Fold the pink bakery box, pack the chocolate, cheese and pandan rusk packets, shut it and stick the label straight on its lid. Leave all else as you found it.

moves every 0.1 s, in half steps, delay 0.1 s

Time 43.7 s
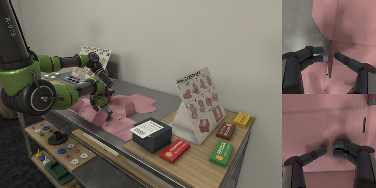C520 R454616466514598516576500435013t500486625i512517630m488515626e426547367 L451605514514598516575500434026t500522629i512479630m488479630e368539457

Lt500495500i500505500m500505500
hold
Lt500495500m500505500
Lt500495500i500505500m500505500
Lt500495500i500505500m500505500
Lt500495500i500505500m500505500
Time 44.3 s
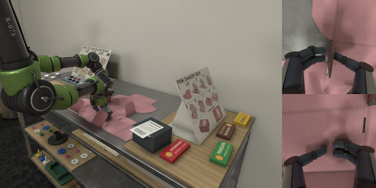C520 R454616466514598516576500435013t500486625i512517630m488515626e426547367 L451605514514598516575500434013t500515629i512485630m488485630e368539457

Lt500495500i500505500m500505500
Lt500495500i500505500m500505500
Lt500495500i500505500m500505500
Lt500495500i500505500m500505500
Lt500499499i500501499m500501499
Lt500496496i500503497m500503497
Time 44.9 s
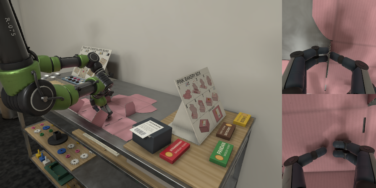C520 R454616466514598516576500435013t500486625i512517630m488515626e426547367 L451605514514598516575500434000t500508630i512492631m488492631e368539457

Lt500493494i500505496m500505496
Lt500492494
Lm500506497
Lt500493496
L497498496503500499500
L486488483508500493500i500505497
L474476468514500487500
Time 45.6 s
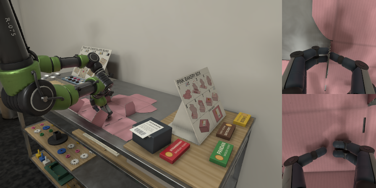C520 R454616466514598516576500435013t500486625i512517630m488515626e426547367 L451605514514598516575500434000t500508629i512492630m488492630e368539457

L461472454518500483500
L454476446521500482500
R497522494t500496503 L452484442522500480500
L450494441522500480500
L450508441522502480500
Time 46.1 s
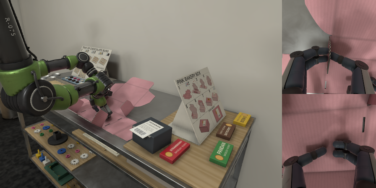C520 R453616466514598516576500435013t500486625i512517630m488515626e426547367 L444600507524593528576500434000t500508629i512492629m488492631e355546444

Rt500497503i500499500m500501504 L450520441522502480500
L452534445521500482500
L457542450520500484500
L469536465
L482524479507500495500
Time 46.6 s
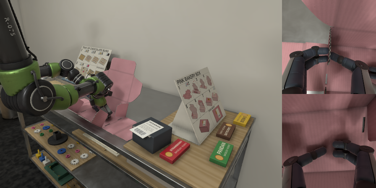C520 R454616466514598516576500435013t500486625i512516630m488515626e426547367 L436603496537583542575500434000t500508629i512492629m488492631e338548428

Ri500501500m500502504
Rt500496504 Li500505500m500506496
hold
hold
Rt500497503 L499506497
L499510497
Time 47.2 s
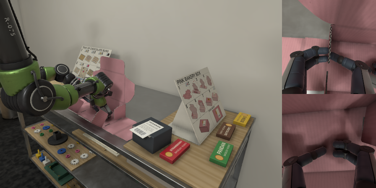C520 R454616466514598516576500435013t500486625i512517630m488515626e426547367 L434606494539581545575500434000t500508629i512492630m488492631e334548425

Ri500499500 L499512497
L498514499
Rm500501504
hold
hold
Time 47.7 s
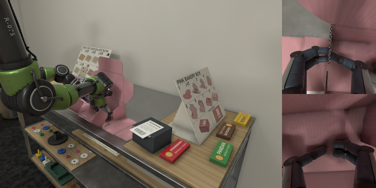C520 R454616466514598516576500435013t500486625i512516630m488515626e426547367 L433607494539581545575500434000t500507628i512492630m488492630e334548425

R499474497503500504500i500501500m500502504 L502510501
R499444493505500507500t500496504 L502512501
R501406485511498513500 L500514500
R503384472517498518500t500497502i500501501m500502502 Lt500494497i500506497m500507496
R501378460520496522500
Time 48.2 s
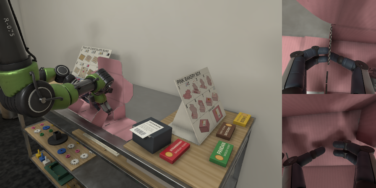C520 R453609465510598518576504435017t500483629i512517630m488517629e426548365 L433607494539581545575500434000t500507628i512492630m488492630e334548425

R501410464516496517500i500501500m500501501
R501448478 L498514499
hold
hold
hold
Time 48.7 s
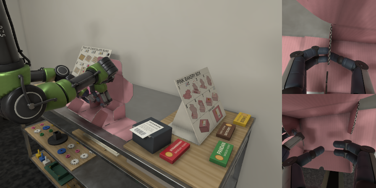C520 R454592459500596528576518438020t500481630i512518630m488518631e423548359 L433607494539580545575500434000t500507628i512492630m488492630e334548425

R492486477507498508500 L499514497
R486474454515496515500
R480464432521494520500
R478464427523492521500 Lt500495498
R479486430523492521500
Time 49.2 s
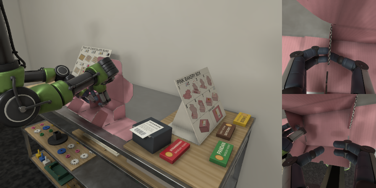C520 R452589454493594534576527441020t500481630i512518630m488518631e420548354 L434607494539580545575500434000t500507628i512492630m488492629e334548425

R485512440519492519500
R501528469513496514500
R517528502
R531520528
R537512540 L498516499
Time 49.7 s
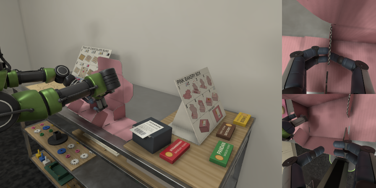C520 R450590444481588544574542448020t500481630i512518630m488518631e414548348 L433607494539580545575500434000t500507628i512492630m488492629e334548425

R538512543
R540514544
R538520543m500504502
R535524541
R528528537m500505503
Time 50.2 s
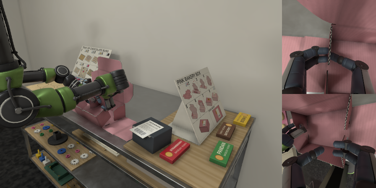C520 R457592453481588544574543448019t500481630i512518630m488515629e422548356 L433607494539580545575500434000t500507628i512492630m488492629e335548425

R520528534m500505503
R517528532m500505503
R514528528m500505503
R510522519m500505502
Rm500505502
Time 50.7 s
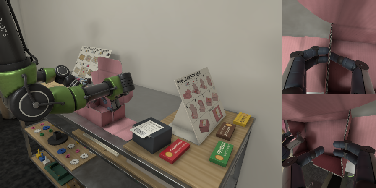C520 R462597460481588544574542448020t500481630i512518630m488517630e428547363 L433607494539580545575500434000t500507628i512492630m488492629e334548425

R500510504i500501501
Ri500502502
hold
Ri500503503m500505503
Ri500504503
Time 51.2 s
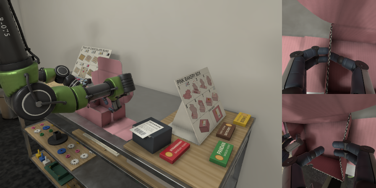C520 R463598461481588544574542448019t500481630i512516629m488518630e429547364 L433607494539580545575500434000t500507628i512492630m488492629e335548425

hold
R499512502i500505503
R501518503 Lt500495499i500507497
R501520503
R501522503i500506504
Ri500507504
hold
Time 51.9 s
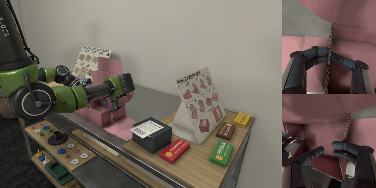C520 R463598461482588544574541448018t500481630i512515629m488517630e429547364 L433607494539580545575500434000t500508629i512492630m488493629e335548425

R499522502i500509505 L501516498
Ri500510505
R499520502500498504500m500507504
Ri500511505
Ri500512505
Ri500512506
Ri500512506 L502502501500500500500t500496498i500505497m500504498
R502524501i500513506m500508505 L502508501t500499499i500502499m500502499
L501514498t500501500i500499500m500499500
Ri500514506 Lt500502500i500498500m500498500
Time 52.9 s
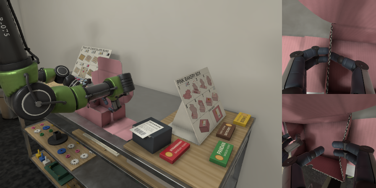C520 R463598461482588544575541448018t500481630i512515630m488517630e429547364 L433607494539580545575500434000t500508629i512492630m488492629e335548425

L501514498t500503500i500497500m500497500
Ri500515506 Lt500504500i500496500m500496500
Ri500515507 Lt500513500i500488500m500488500
Ri500516507m500509505 L502502501499500502500t500519501i500483501m500480501
Lt500517500i500484501m500484501
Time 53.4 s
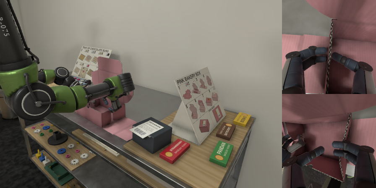C520 R463598461483588544575541447018t500481630i512515630m488517630e429547364 L433609494539580545575500434017t500518629i512484630m488484629e335548425

Ri500517507 Lt500510500m500490501
Rm500509504
R500524500
Ri500517507m500510504 Li500499500m500499500
L504500502
R502524501i500517506 L504496502
Ri500517506 L504472502
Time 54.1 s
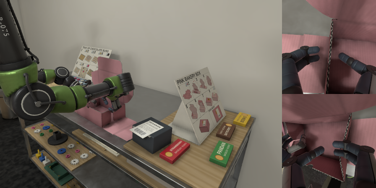C520 R463598461483588544575541447020t500481630i512517631m488518631e429547364 L433609494539581545575500434043t500531629i512471631m488470631e335548425

R502524501i500517506 L501446503
Ri500517506 L493426505492502502500
L481422510483504507500
R502522501 L466428516472506510500
Rm500507504 L454440523463508514500
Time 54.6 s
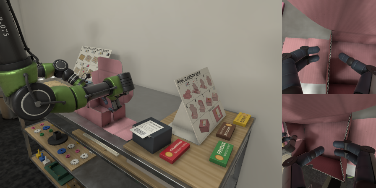C520 R463597461483588544575541447021t500481630i512518631m488519631e429547364 L432599494538582542575499434044t500531629i512471631m488470631e334548425

Rm500507503 L442454532457508516500
L431470540456508519500
Rm500506503 L420502552463506519500
Ri500515506 L411534564469504520500
Rm500505502 L408560571477502517500
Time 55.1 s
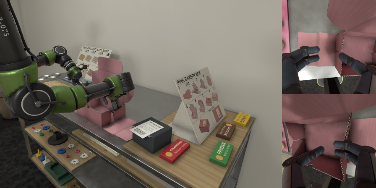C520 R463597461483588544575541447021t500481630i512519631m488519631e429547363 L419590500531594516572488432044t500531629i512471631m488470631e342548432

Ri500514505 L412568571480500516500
L437552550
Rm500504502
hold
Ri500514506
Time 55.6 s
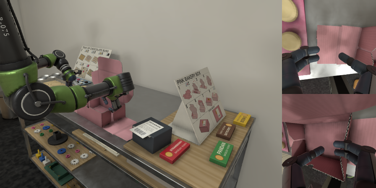C520 R462597461483588544575540447021t500481630i512518631m488519631e429547363 L403601511523597503573485433044t500531629i512470631m488470631e345547442

hold
Ri500513506m500504502 L504502502
hold
hold
L502500501
Rm500504502
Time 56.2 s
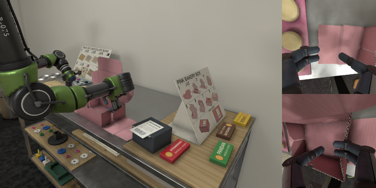C520 R463598461483588544575541447020t500481630i512517631m488518631e429547363 L403601511522597503573486433044t500531629i512470631m488470631e345547442

L501514503
L500540509
L498560512
L496566512
L497558510502500501500
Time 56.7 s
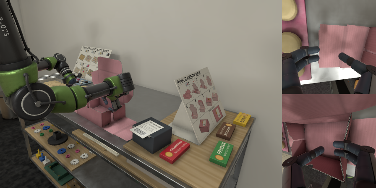C520 R463598461483588544575541447020t500481630i512517631m488518631e429547363 L403607513522597503573486433044t500531629i512470631m488470631e345547443

Rm500503502 L500548504
L501532503
L502518501
L504508497
L507508495
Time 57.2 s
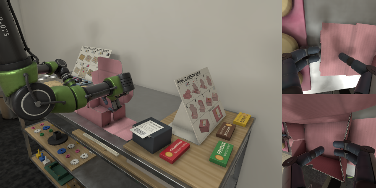C520 R463598461483588544575541447020t500481630i512517631m488518631e429547363 L402614514521598504573487433043t500531629i512470631m488471630e346546445

L511508492m500499501
L512508491
R502522501m500504502 L512506491
Lm500504501
L507504495
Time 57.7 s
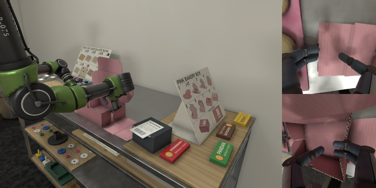C520 R463598461483588544575541448020t500481630i512517631m488518631e429547364 L403614513521598505573488433046t500531629i512470631m488466631e346547444

L506502497m500506501
L504498497
L504494497m500505500
L505490498
Ri500515506 L506484497m500506499
